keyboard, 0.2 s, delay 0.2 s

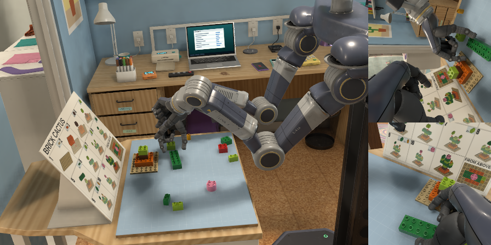R -93 707 1200, 8 88 -47, -99 0 -16, 36, tips 15 12 124, 15 82 125, 6 44 74, -10 40 66, -21 39 60. L -126 572 1088, -67 74 -2, 3 0 -100, 36, tips 15 -11 124, 15 -82 126, 6 -43 74, -10 -40 65, -21 -40 59. Base. Camera 1606, -4 45 89, 100 8 0

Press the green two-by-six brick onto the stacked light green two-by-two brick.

R> x1 L> x1
